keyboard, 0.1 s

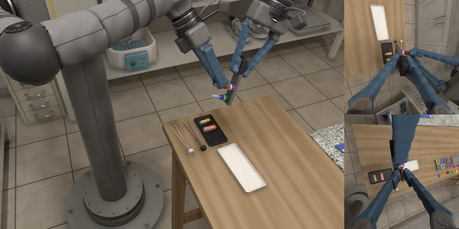R 125 470 607, 52 82 -23, 26 -41 -88, 10. L 175 447 627, -42 86 -31, -88 -46 -9, 13. Camera 695, 0 70 72, 100 0 0

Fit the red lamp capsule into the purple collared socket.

R> d1 l1 x5 L> x11
